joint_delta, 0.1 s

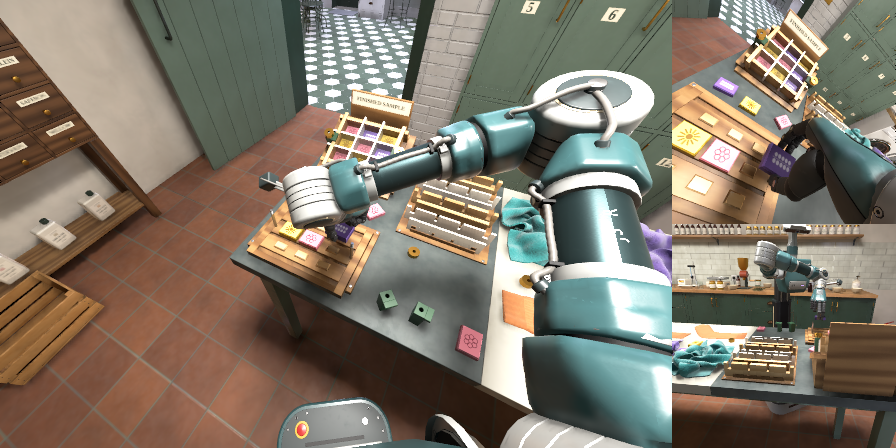R joints 102 28 -108 122 63 -99 130, 470 -54 118, 1 -2 -100, 81 -58 2, 37, tips 15 20 124, 23 72 125, 6 72 125, -10 40 63, -20 36 58. Torso joints 640. Base. Camera 129 -10 556, 62 -6 -78, -10 -99 0

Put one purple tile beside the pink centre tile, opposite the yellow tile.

R466470475477453526509485t501516496i499493498m500493498r500500500l501500500 T499 B500500500
